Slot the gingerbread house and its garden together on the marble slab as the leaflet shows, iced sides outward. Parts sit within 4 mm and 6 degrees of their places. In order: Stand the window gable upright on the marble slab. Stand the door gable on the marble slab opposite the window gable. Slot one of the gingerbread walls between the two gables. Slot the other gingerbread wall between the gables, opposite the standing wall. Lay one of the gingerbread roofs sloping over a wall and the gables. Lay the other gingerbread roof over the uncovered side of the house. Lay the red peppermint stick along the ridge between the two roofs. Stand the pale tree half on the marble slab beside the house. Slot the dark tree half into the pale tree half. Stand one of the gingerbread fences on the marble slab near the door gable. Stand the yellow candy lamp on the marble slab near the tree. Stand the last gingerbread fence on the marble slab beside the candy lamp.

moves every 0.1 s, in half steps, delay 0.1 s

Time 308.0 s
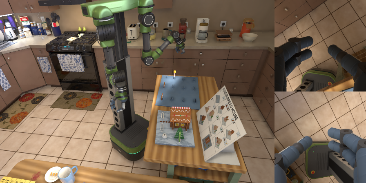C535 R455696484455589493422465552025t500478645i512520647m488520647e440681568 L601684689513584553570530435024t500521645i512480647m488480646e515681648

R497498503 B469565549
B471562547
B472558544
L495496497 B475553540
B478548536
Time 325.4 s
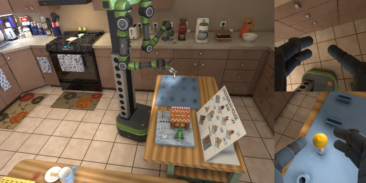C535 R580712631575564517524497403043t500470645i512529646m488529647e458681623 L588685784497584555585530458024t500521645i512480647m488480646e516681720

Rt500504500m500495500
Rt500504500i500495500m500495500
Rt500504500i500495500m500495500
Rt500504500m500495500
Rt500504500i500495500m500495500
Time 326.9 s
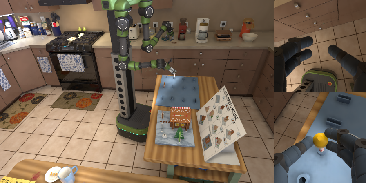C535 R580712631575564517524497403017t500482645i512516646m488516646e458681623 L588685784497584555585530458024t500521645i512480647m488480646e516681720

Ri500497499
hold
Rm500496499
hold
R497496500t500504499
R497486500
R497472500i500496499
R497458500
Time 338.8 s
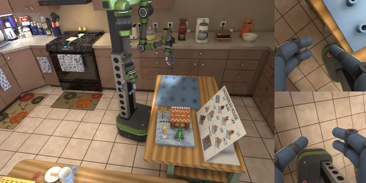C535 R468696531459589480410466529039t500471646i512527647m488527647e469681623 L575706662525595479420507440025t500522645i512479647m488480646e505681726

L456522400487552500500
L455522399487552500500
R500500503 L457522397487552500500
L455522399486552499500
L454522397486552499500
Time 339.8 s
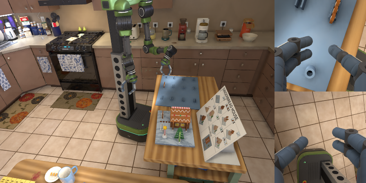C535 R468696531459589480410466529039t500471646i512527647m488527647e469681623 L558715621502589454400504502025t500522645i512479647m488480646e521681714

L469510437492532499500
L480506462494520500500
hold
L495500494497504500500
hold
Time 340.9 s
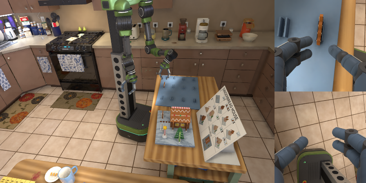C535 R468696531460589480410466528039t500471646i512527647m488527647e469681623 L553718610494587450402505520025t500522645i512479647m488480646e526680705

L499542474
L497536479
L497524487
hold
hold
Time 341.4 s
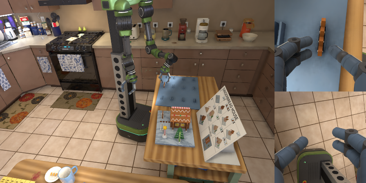C535 R468696531460589480410466528039t500471646i512527647m488527647e469681623 L553725605495586450402505520025t500522645i512479647m488480646e527679702

Lt500496500i500505500m500504500
Lt500495500i500506500
Lm500504500
Lt500495500i500506499m500504500
Lt500495500i500506499m500504500
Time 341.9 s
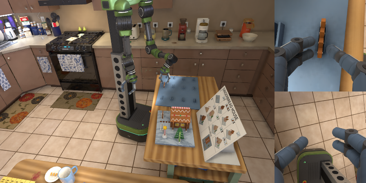C535 R468696531460589480410466528039t500471646i512527647m488527647e469681623 L553726604495586450402505520017t500518645i512484647m488483646e527679702

Lt500495500i500506500m500504500
Lt500495500i500505500m500504500
Lt500495500i500504500m500504500
Lt500499500i500501500m500504500
Lt500501500m500505500
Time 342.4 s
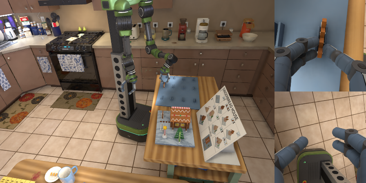C535 R468696531460589480410466528039t500471646i512527647m488527647e469681623 L553726604495586450402505520005t500512646i512490647m488488646e527679702

Lt500498499i500502499m500501500
Lt500493498i500505498m500502499
Lt500490496i500507497m500503498
Lt500490496i500508497m500505497
Lm500506497
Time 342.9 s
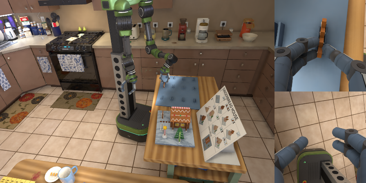C535 R468696531460589480410466528039t500471646i512527647m488527647e469681623 L553726604495586450402505520003t500510646i512491647m488490647e527679702

hold
hold
L500484503
L501470502
L504456499
L515452495
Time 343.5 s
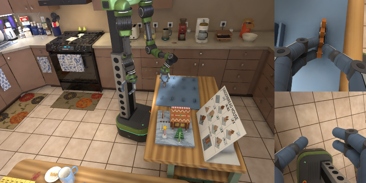C535 R468696531460589480410466528039t500471646i512527647m488527647e469681623 L553725604495586450402506520003t500510645i512491647m488490646e527679702

L548454480
L583460465
L616464451
L627468449
L614472455
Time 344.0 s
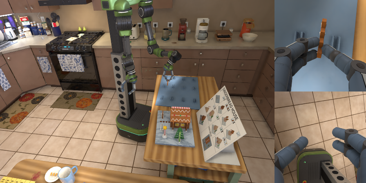C535 R468696531460589480410466529039t500471646i512527647m488527647e469681623 L563717600495586450402505520003t500510645i512491647m488490646e534676695

L588478467
L552484481
L525490492
hold
hold
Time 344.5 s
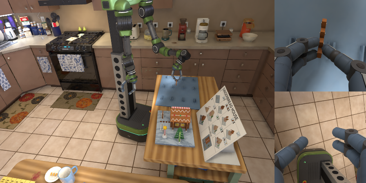C535 R468696531460589480410466528039t500471646i512527647m488527647e469681623 L579713593494586450402505520003t500510645i512491647m488490646e545670685

hold
hold
L500500503 B502497497
B506490486
B511479471
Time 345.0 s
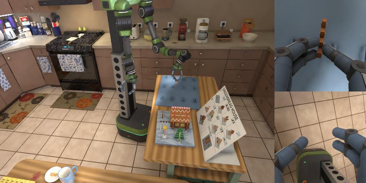C535 R467696531459589480411466529039t500471646i512527647m488527647e469681623 L579713592494586450402506520003t500510645i512491647m488490646e545669684

B517468456
B522458444
B525450434
B527445427
B528443423
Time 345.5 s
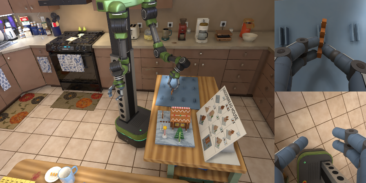C535 R441696512456589488418466545039t500471646i512527647m488527647e460681605 L562713552485586452408505538003t500510645i512491647m488490646e545669653

B528443422
B527446426
B524451433
B521458443
R502496506500500500500 B517467455
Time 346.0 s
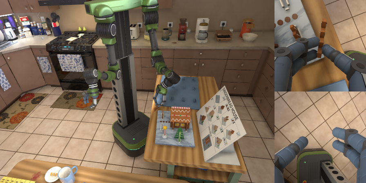C535 R397696496455589500432466564039t500471646i512527647m488527647e440681581 L524713503474587457420505560003t500510645i512491647m488490646e535670605

B512478470
R504494507 B506490485
hold
hold
hold
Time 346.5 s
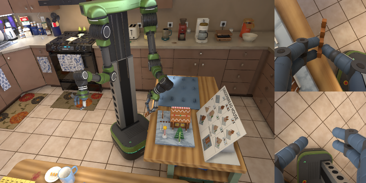C535 R384696494455589503437466569039t500471646i512527647m488527647e431681573 L512713491471586459425506566003t500510645i512491647m488490646e528670588

hold
hold
hold
hold
hold
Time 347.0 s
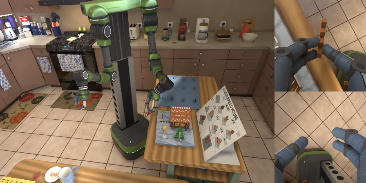C535 R384696493455589503437466569039t500471646i512527647m488527647e431681573 L512713491471586459425505566003t500510645i512491647m488490646e528669588

hold
L507500499500496500500
L512502490500490500500
L523504475500478500500
L534504466500468500500
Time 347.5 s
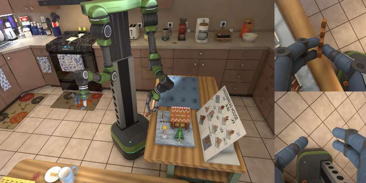C535 R384696494455589503437466569039t500471646i512527647m488527647e431681573 L513713491472586458423505564003t500510645i512491647m488490646e528669588

L543504458500462500500
L546504455500458500500
L549506453499456498500
L549506450497456500500
L551508448497456500500
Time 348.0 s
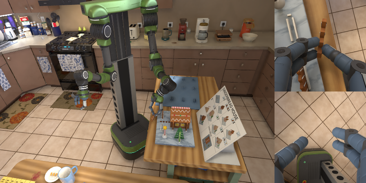C535 R384696494455589503437466569039t500471646i512527647m488527647e431681573 L521714482483587453410505543003t500510645i512491647m488490646e530668586

L549508450498456501500
L546508452500458500500
L541510459500464500500
L529518472499474498500
R500498503 L517524486
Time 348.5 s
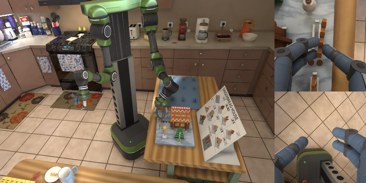C535 R384696494455589503437466569039t500471646i512527647m488527647e431681573 L530717472496587450402505517003t500510645i512491647m488490646e532665582

L507522496
Lt500492497i500509496
hold
hold
L500500503
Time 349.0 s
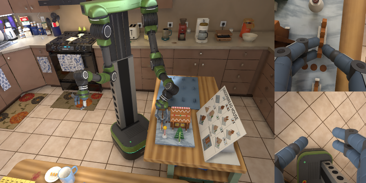C535 R384696494455589503437466569039t500471646i512527647m488527647e431681572 L532720470499586449401506512002t500510645i512491647m488490646e532665581

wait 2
L498498501500496503500
L500500500500494503500
L500502500500492503500
L500502500500492503500
L498504501
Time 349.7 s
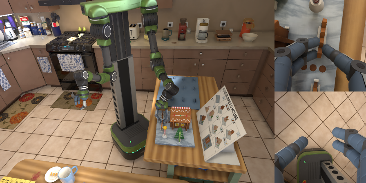C535 R384696493455589503437466569039t500471646i512527647m488527647e431681572 L532720470499586450401505510002t500510645i512491647m488490646e532665581

L498508501
L500512503
L500514503
L501514502
L501514502
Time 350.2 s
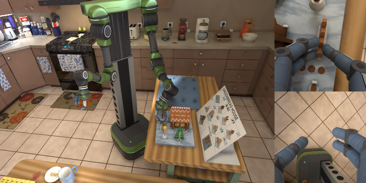C535 R384696493455589503437466569039t500471646i512527647m488527647e431681572 L532722470500586450400504508002t500510645i512491647m488490646e532665581

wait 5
L501500504
hold
hold
Lt500496499i500504499m500503499
L501500504t500500501i500500501m500501500
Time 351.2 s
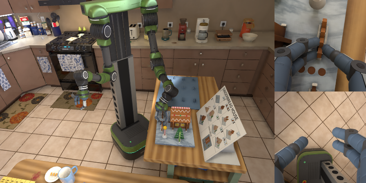C535 R384696494455589503437466569039t500471646i512527647m488527647e431681572 L532724470500586449400504508004t500511646i512491647m488489646e532665581

Lt500502500i500498500m500498500
Lt500503500i500497500m500497500
Lt500504499i500496499m500496500
L500498503t500506500i500493500m500494500
Lt500505500m500496500
Li500496500
Lm500499500
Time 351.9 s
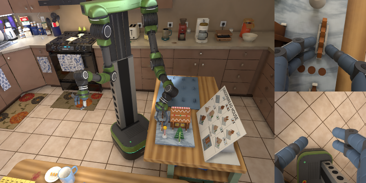C535 R384696493455589503437466569039t500471646i512527647m488527647e431681572 L532724470500586450400504508016t500517646i512484647m488484646e532665581

hold
L501490507
L502478514
L498462525t500508500i500492500m500492500
L492446533t500517500i500484500m500483500
L469440535t500524500i500476500m500476500
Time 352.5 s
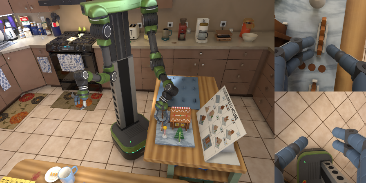C535 R384696493455589503437466569039t500471646i512527647m488527647e431681572 L532722471500586450400504508021t500520646i512482647m488482646e531666583

L437438531t500526500i500473500m500473500
L404442527t500522500i500477500m500477500
L383442524
L373446525
L371444524t500502499
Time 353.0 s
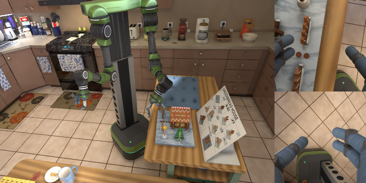C535 R384696494455589503437466569039t500471646i512527647m488527647e431681572 L520711477500586449400504508086t500552646i512449647m488449647e526670589

L385452523
L408460519
L439472512
L467482507
L485492505
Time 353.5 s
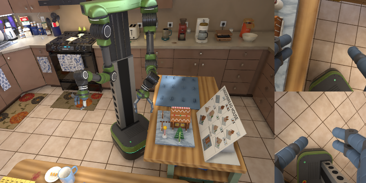C535 R384696494455589503437466569039t500471646i512527647m488527647e431681572 L499703480500586450400504507091t500554645i512447647m488447647e519672592

hold
hold
hold
hold
hold
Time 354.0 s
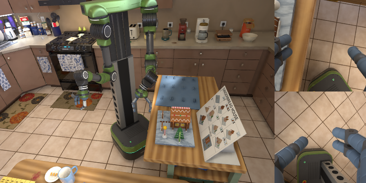C535 R384696493455589503437466569039t500471646i512527647m488527647e431681572 L497702480500586450400504508091t500554645i512447647m488447647e519672592

hold
hold
hold
hold
hold
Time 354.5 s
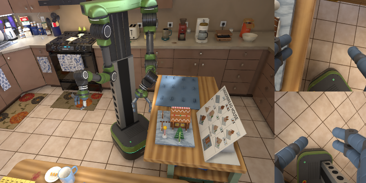C535 R384696493455589503437466569039t500471646i512527647m488527647e431681572 L497702480500586450400504508091t500554645i512447647m488447647e519672592

done
